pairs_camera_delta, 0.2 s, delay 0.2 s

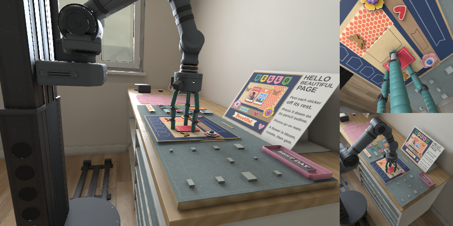R 53 49 690, -7 97 24, 96 0 28, 70. Base. Camera 251, 7 -97 -25

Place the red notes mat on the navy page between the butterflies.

position x=+0 y=+1 z=+0 grip=+15 | base forward=+0 left=+0 turn_left=+0.0
